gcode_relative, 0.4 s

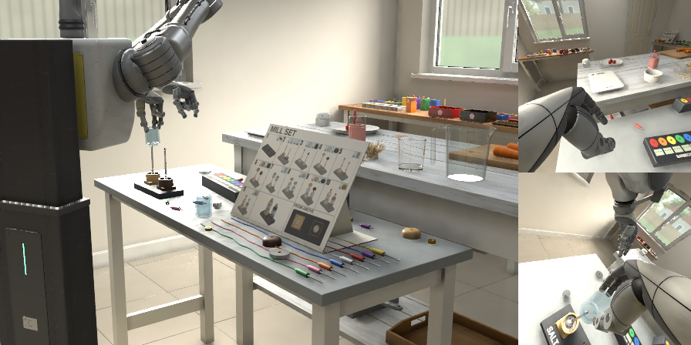R 530 85 221, 6 -5 -100, 100 -7 6, 42, tips 14 21 134, 26 79 135, 7 80 135, -11 47 60. L 746 56 241, -25 -43 -87, -87 49 1, 16, tips 15 -28 134, 16 -74 136, 6 -47 80, -11 -43 71. Base. Camera -1281 -1116 529, 89 39 -22, 40 -92 0

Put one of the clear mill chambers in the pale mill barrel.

T1 G91 G1 X-0.4 Y0.0 Z-43.1 A0.0 B0.0 C0.0 S27.2
T2 G91 G1 X-0.1 Y0.0 Z0.1 A0.0 B0.0 C0.0 S15.0
